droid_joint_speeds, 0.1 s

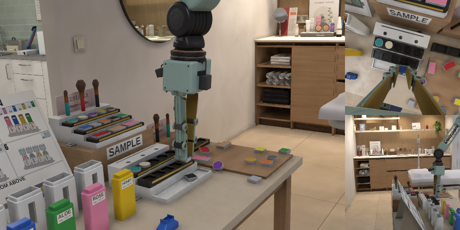R joints 7 29 116 6 32 -20, 708 -66 89, 6 5 -100, 13 -99 -4, 27. Torso joints 36. Camera 93 798 455, 58 -77 -25, -81 -59 -5

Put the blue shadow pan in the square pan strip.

[-0.32, 0.00, -0.02, 0.18, -0.08, 0.49, 0.91, 0.000]
